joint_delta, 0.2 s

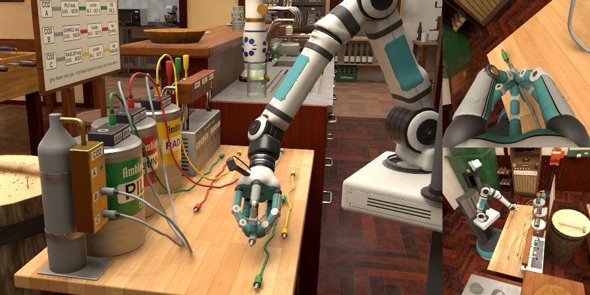R joints -48 19 128 80 42 47, 257 470 70, -29 67 -68, 27 -62 -73, 10, tips 0 -12 142, 9 -3 142, 10 9 144, -10 8 144, -9 -4 142. Torso joints 513. Base. Camera -281 1355 547, 56 -79 -27, -82 -58 0

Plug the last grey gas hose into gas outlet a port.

R500501498498501502490t500506496i489504492m488489490r512489491l512505492 B500500500
